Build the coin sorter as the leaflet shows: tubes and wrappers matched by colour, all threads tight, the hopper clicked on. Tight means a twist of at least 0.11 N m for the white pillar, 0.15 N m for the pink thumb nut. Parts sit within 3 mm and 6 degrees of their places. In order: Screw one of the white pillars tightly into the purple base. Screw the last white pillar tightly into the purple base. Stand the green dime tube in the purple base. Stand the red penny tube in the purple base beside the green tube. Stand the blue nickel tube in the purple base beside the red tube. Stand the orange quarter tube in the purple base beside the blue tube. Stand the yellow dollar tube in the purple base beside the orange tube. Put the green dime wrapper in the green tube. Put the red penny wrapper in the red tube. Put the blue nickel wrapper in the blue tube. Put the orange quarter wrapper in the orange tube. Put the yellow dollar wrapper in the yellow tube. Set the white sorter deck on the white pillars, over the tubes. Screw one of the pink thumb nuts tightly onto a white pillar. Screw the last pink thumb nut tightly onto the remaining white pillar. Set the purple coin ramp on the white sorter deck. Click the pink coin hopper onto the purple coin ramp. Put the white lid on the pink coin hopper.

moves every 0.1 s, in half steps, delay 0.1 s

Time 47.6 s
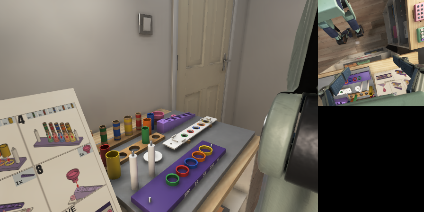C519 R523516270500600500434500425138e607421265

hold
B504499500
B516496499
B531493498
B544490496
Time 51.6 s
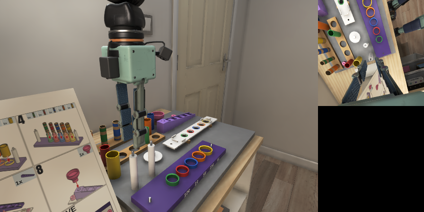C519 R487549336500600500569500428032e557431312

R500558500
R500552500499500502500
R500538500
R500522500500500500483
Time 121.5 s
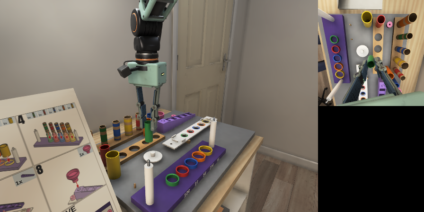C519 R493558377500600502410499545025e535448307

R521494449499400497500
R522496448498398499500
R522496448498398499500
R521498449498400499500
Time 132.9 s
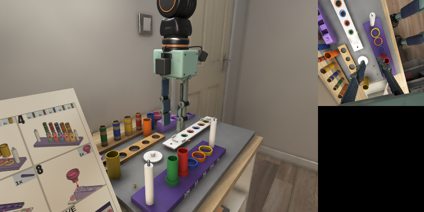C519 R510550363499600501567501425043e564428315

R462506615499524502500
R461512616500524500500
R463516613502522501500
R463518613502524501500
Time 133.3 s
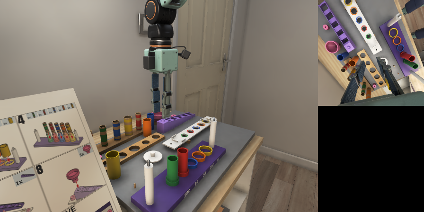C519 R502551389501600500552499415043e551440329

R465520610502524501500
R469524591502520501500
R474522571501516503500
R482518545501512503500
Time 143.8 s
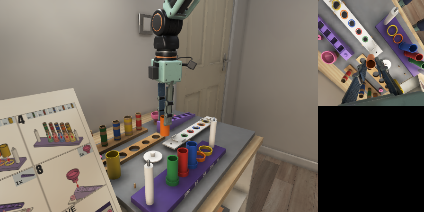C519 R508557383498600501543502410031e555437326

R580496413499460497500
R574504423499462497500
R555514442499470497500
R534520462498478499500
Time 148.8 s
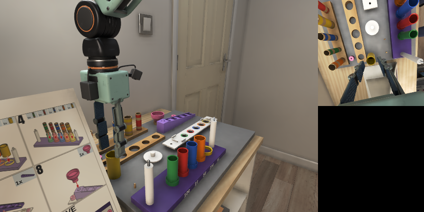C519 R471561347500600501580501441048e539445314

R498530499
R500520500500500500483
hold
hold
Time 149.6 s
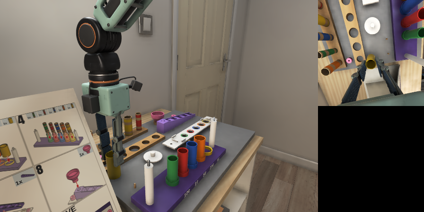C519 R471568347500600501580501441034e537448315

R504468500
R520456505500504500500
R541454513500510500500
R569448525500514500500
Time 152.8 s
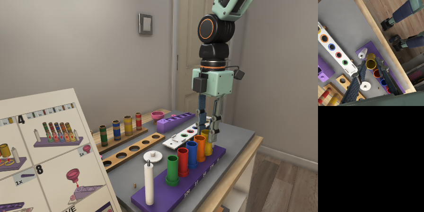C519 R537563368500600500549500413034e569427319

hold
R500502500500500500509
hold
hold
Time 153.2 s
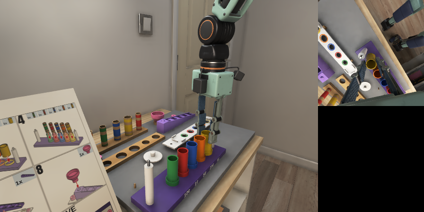C519 R537564368500600500549500413041e569427320

R500500500
R500492500
R500476500
R489460503
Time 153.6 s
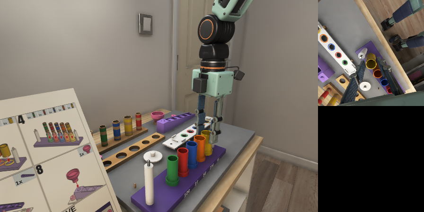C519 R537563368500600500549500413043e569427319

R472452504
R441454509501496498500e487502487
R408464513501490498500e459514499
R386476516498486499492e440526511
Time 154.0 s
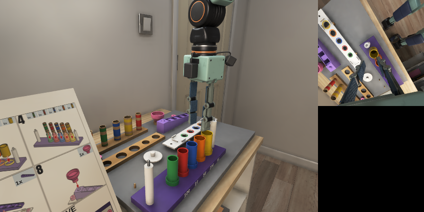C519 R528553370500600501550501414043e571426316

R378486518500486500500
R377492520500486500500
R376496517499484502500
R378500518501486503500
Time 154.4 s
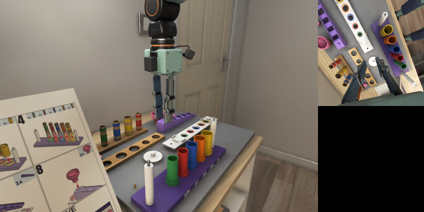C519 R502550374501600500559499420035e556433320

R378502518501486503500
R376506517501484503500
R378510521501484503500
R388512520501486503500
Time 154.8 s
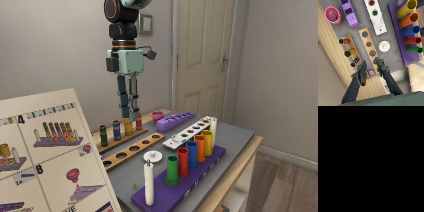C519 R478551377501600500567499426035e541447326

R406516517502488501500
R433514511501490503500
R461514507
R481510505501498503500
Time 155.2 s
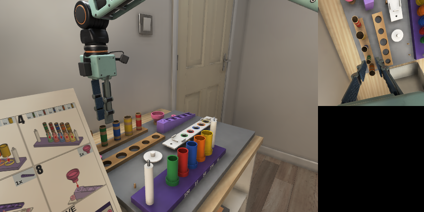C519 R457554380501600500574499433035e529466332

hold
hold
hold
hold
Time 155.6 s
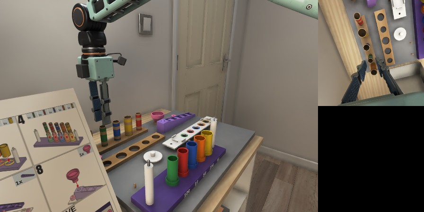C519 R456555380501600500575500433035e528469333

hold
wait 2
R499516502502500501500
R498532503
R499534502
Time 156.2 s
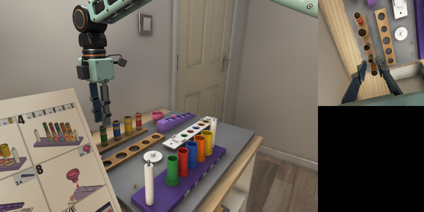C519 R456557381500600501575500433035e528468333

R497526501499500502485
R500516500
hold
hold
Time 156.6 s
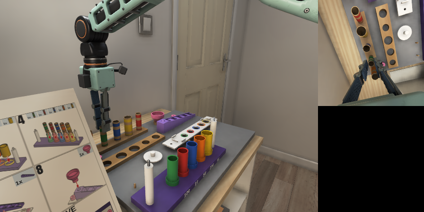C519 R456562381500600500575501433020e527470334

hold
hold
R500486500
R502472497e501488487
R513466489e508468479
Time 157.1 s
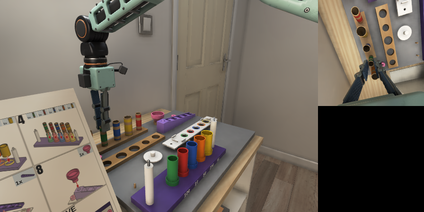C519 R456562381500600500575501433020e528470334

R529468475e521446473
R552462459503500499500e540416461
R571460440e556402449
R581458430e565402446
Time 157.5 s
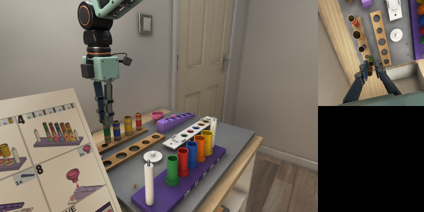C519 R462554376499600501575501433020e532458327

R587460428e572410445
R589464429e576422447
R590466428499498497500
R590468428
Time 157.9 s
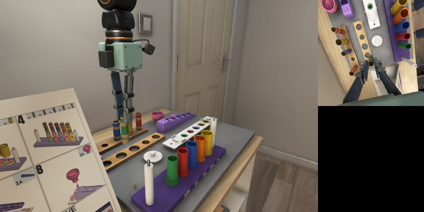C519 R478546362499600502574502433020e548438315

R592472427
R589478429
R581486434
R563498449
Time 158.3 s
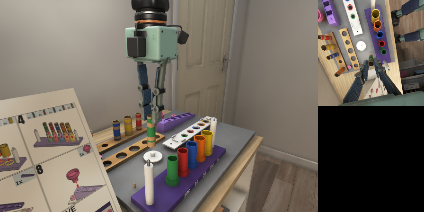C519 R499539345498600502575503434020e568426307

R541508466501500498500
R519516483
R506516494498500499500
hold
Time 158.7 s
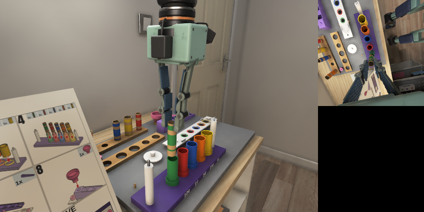C519 R509540337498600503575503434020e578422304

hold
R500500500
hold
hold
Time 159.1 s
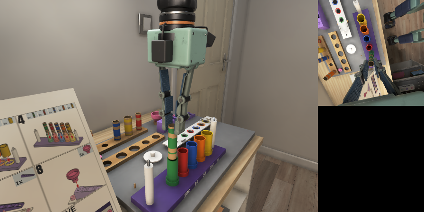C519 R509541337499600502575502434020e577422304

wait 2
R500506500
R499514502499500497500
R499530502
R499546502498500499500
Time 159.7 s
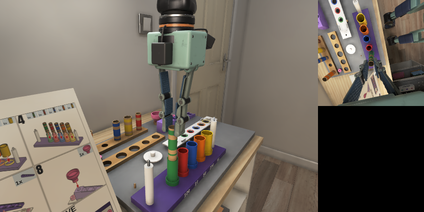C519 R509543337500600502575501434020e575423304

R500556500
R500558500
R500546500
R498528499
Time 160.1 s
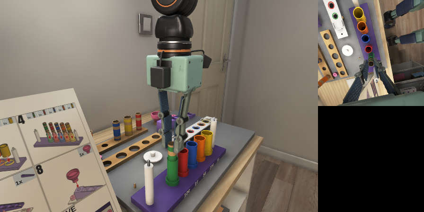C519 R509554337500600501575500434020e568426306

R501512498
R501504498
hold
hold
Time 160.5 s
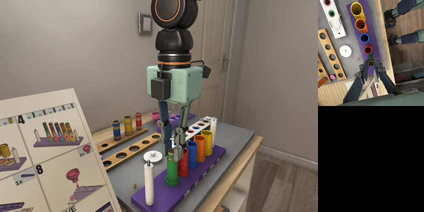C519 R509558337500600501575501434020e566427307

R500500500500500500509
hold
hold
hold
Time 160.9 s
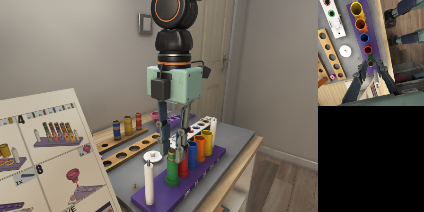C519 R509558337500600501575501434029e565427307

R500492500
R500478500
R496466511
R488458532
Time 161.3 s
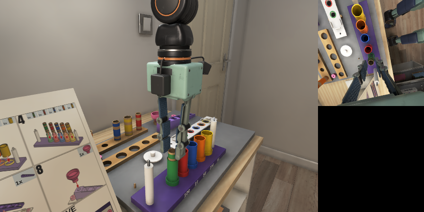C519 R509556337500600501575501434029e567426307

R476462560e488506509
R467472587
R459486604500500500507
R457494612500500500500
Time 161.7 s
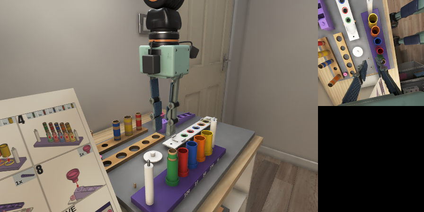C519 R503547352500600501575500434029e565427309

R456500613
R457504612
R457508612
R458512610
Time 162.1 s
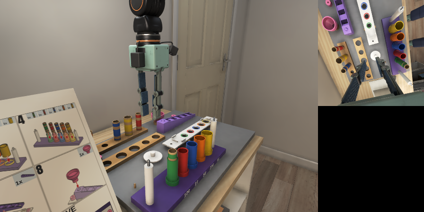C519 R494547376501600500575499434036e553436321

R457514612
R458518610
R462520599499500502500e461582565
R469518579
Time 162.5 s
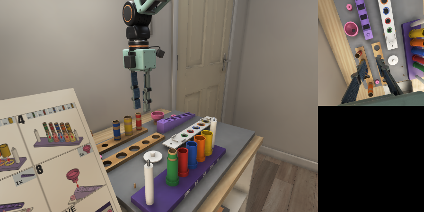C519 R485551399501600500575499434036e543451337

R477516558
R487514534
R492510514
hold
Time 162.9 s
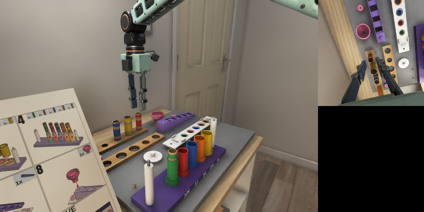C519 R481555410501600499575499434036e538465346

hold
R500498500
hold
hold
hold
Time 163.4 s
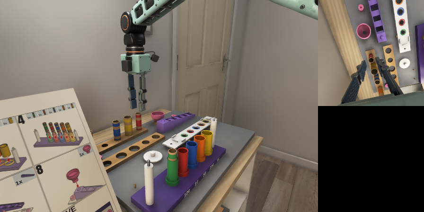C519 R481555410500600500575499434036e538465347

hold
R500518500502502501500
R500534500
R501538498
R500528500500500500485
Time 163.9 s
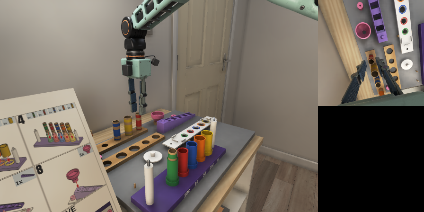C519 R481559410500600500575500433036e538466346

R500516500
hold
hold
hold
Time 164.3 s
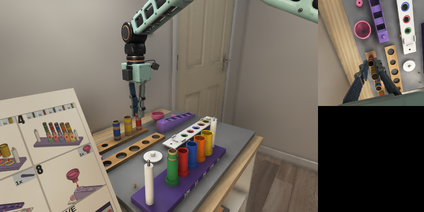C519 R481562410500600500575500433021e537467347

hold
R500486500
R502472497
R510466483
R520468463
